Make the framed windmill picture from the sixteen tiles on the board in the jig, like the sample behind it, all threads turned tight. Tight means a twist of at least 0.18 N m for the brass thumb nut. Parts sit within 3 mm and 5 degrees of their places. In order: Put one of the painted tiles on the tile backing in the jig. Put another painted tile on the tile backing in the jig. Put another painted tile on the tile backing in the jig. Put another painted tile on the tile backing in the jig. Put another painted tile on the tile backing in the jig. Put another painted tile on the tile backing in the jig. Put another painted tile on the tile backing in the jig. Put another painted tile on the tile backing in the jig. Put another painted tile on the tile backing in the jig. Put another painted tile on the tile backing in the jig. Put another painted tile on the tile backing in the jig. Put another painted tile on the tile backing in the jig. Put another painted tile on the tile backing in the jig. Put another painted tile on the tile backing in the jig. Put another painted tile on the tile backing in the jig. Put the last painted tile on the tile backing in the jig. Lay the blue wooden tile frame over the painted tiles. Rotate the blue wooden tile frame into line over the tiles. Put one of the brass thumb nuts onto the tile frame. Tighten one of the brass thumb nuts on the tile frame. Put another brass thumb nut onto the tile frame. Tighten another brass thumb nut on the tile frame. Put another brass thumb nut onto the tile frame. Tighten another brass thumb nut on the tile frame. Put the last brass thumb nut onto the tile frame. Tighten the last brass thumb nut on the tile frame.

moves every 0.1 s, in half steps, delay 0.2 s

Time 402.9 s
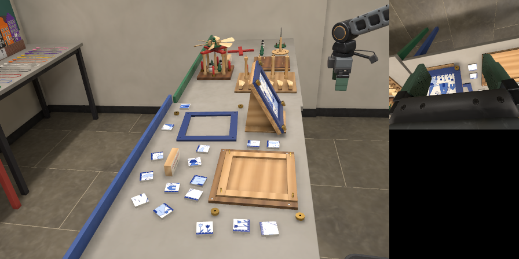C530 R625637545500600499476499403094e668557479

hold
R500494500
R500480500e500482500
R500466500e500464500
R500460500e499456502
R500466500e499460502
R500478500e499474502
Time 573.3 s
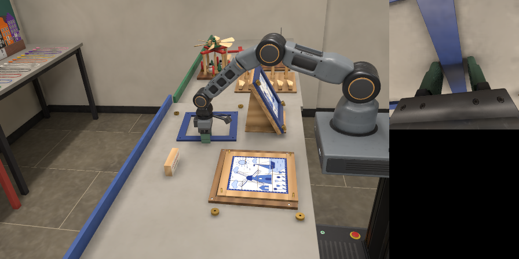C530 R497698564500600500487500401042e560596541

hold
R500488500
R500468500
R499442496
R501418485
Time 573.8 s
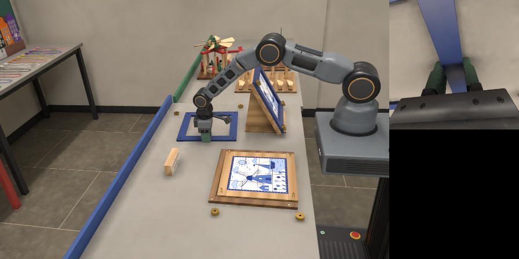C530 R497697563500600500487500401032e560596541

R504414463
R508426437500502500500
R511446415
R513460405
R514472401503500499500
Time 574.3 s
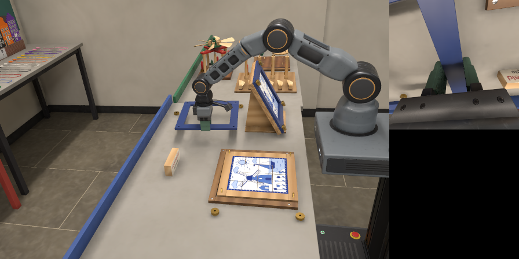C530 R498679556500600500486500401032e566582535

R513478399
R514482395500502500500
R517484398
R523488400
R527492399500502500500
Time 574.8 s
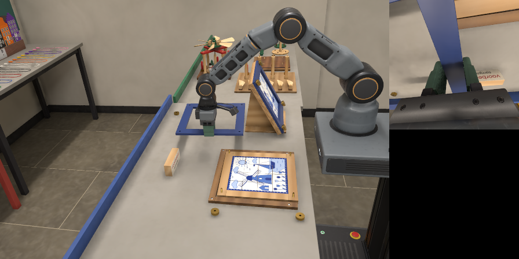C530 R502671529500600500485500401032e570572522

R533498401
R540502404
R547508408
R554512413501502498500
R558518416
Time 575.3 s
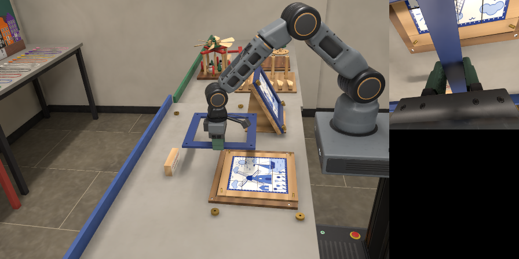C530 R510670502500600500483500401032e575566509

R559520418
R560526421500500500500
R561530423500502500500
R554534434
R544538445
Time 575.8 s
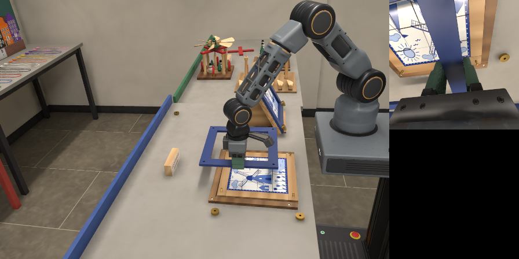C530 R526675479500600500482500402032e581564498

R532536460
R519528475500502500500
R511518487
hold
hold
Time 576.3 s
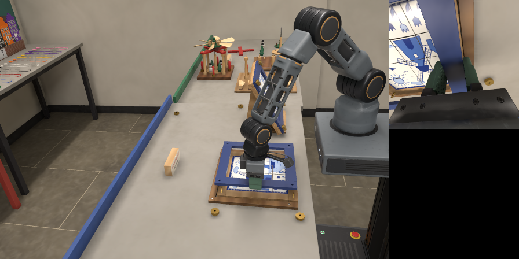C530 R536684466500600500480500402032e581567490

hold
R500500500503500499500
hold
R502510501504498499500
R503518503504498499500
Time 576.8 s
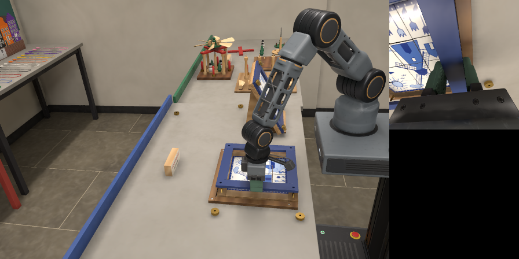C530 R537686465500600500480500402032e581567489

R501516503
R500508500
R502508501
R502510501
R499506502503500499500
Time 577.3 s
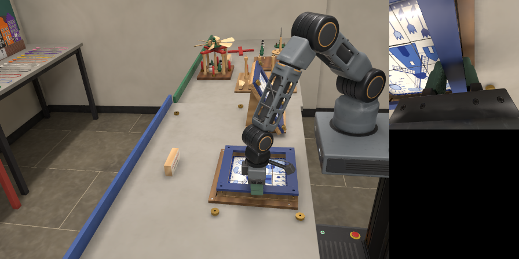C530 R537689465501600501481501402032e579570488

hold
hold
hold
R502506501
R502514501
R500516500
